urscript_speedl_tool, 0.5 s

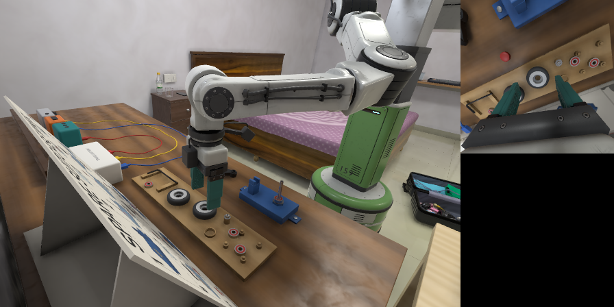R -34 305 424, 0 100 0, 51 0 -86, 71. Camera 370, 3 44 90, 100 -7 0

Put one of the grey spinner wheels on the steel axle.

speedl(in_tool([-0.001, 0.000, 0.011, 0.00, 0.00, 0.00]), a=5)
rq_move(64)
